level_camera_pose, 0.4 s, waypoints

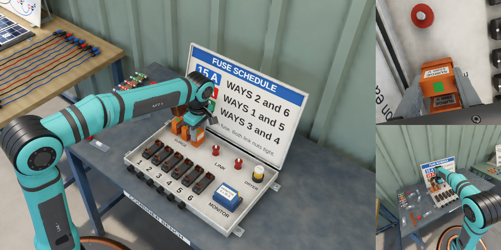R 27 982 955, 0 100 0, -65 0 -76, 43. Camera 1032, -1 70 71, 100 1 0
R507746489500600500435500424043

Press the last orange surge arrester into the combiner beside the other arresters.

R507745489500600499435500424054
